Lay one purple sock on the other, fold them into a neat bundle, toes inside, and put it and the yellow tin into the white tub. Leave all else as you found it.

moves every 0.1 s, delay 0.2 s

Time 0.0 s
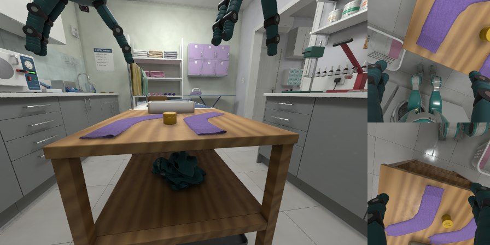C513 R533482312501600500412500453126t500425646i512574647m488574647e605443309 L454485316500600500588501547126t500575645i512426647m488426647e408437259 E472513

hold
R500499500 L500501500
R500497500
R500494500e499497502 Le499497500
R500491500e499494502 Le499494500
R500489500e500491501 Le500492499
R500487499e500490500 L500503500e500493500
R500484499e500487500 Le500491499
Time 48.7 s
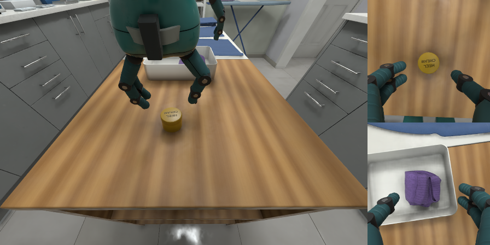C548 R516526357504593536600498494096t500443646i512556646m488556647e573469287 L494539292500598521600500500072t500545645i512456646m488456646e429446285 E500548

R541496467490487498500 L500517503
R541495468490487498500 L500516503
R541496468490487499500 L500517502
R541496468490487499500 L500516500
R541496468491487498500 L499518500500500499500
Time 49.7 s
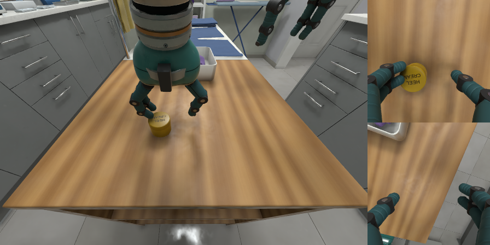C548 R560520322499600506591498542096t500443646i512556646m488556647e616462267 L495549294496598521600504499073t500545645i512456646m488453642e434453287 E500548

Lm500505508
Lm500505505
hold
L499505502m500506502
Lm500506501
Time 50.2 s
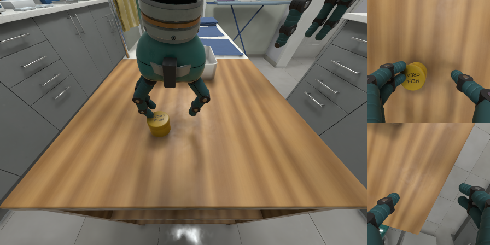C548 R562520321499600505590499544096t500443646i512556646m488556647e616462266 L495547294492598520600508500073t500545645i512456646m488454649e436452287 E500548

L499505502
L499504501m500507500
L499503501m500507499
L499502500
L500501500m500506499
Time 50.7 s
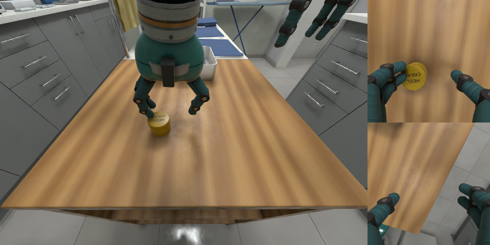C548 R562520321499600505590499544096t500443646i512556646m488556647e616462266 L495547294493598520600507500072t500545645i512456646m488455649e435452287 E500548

R500500500 L500500500m500505499
L499495499500500496500m500504499
L497490498500500494500m500501499
L489491494500500495500m500497499
L481497491500500497500m500495500
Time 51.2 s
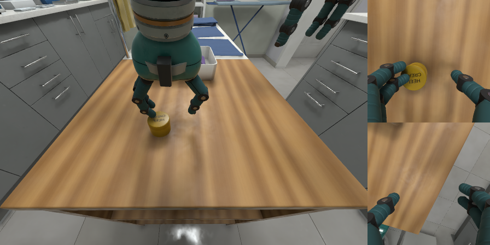C548 R562520321499600505590499544096t500443646i512556646m488556647e616462266 L495546293497598521600503500069t500545645i512456646m488461647e430451286 E500548

L483509492m500496500
L490519495
L497521498500500500500
L499517500
L500512500e504506501
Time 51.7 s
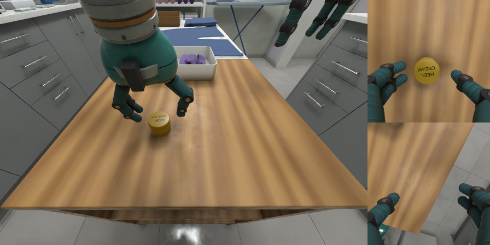C548 R562520321499600505590499544096t500443646i512556646m488556647e616462266 L488549290502598521600499500072t500545646i512456646m488457647e424454285 E500548

L500509500
hold
hold
hold
hold
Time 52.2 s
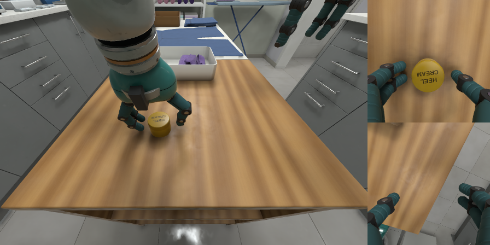C548 R562520321499600505590499544096t500443646i512556646m488556647e616462266 L488554290502598521600499500072t500545646i512456646m488457647e425456286 E500548

L500500500500500501500t500492500i500509500m500508500
Lt500488500i500512500m500512500
L500500500500500501500t500488500i500512500m500512500
Lt500488500i500512500m500512500
Lt500488500i500512500m500512500
Lt500499500i500501500m500501500
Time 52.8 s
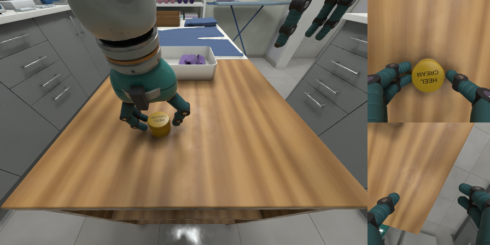C548 R562520321499600505590499544096t500443646i512556646m488556647e616462266 L488554290500598521600500500049t500533646i512468647m488468647e425456286 E500548

Lt500494498i500503499m500505498
Lt500487496i500507498m500510497
Lt500484495i500511497m500513496
hold
Lt500483495i500513497m500515496
Li500512497
